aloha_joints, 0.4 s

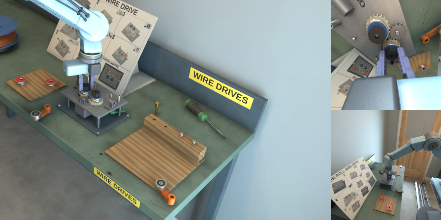R joints -26 50 -30 86 13 61 79, 637 85 90, -1 1 -100, -94 33 2, 24. Torso joints 520. Base. Camera -2 -619 707, 68 44 -59, 62 -77 14
[-0.450, 0.877, -0.516, 1.501, 0.224, 1.072, 1.387, 0.33, 0.520, 0.000, 0.000, 0.000]

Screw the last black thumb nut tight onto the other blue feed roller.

[-0.459, 0.882, -0.535, 1.499, 0.236, 1.082, 1.440, 0.00, 0.520, 0.000, 0.000, 0.000]
